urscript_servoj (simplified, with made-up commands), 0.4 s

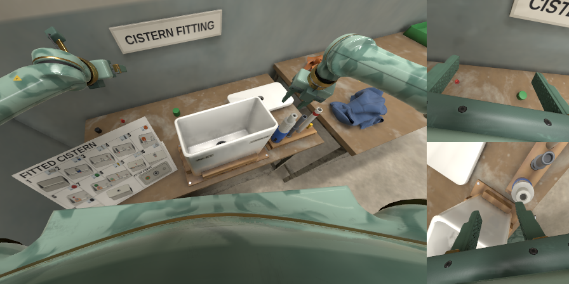R joints 65 66 -65 112 100 -96 -77, 464 -332 293, 24 4 -97, -48 -86 -15, 52. L joints 67 61 -69 112 49 -77 -90, 588 334 370, 81 13 -57, 16 -99 0, 110. Torso joints 405. Base. Camera 108 -5 693, 47 -4 -88, -8 -100 0
right: servoj([1.1266, 1.1496, -1.1351, 1.9465, 1.7415, -1.6809, -1.3488])
right: rq_move(135)
left: servoj([1.1655, 1.0682, -1.1979, 1.9554, 0.8493, -1.3376, -1.5767])
left: rq_move(0)
set_torso([0.405])
set_base([0.000, 0.000, 0.0000])

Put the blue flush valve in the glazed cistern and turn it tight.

right: servoj([1.1806, 1.1071, -1.1909, 1.7473, 1.9647, -1.8907, -1.4077])
left: servoj([1.1652, 1.0682, -1.1981, 1.9560, 0.8489, -1.3384, -1.5758])
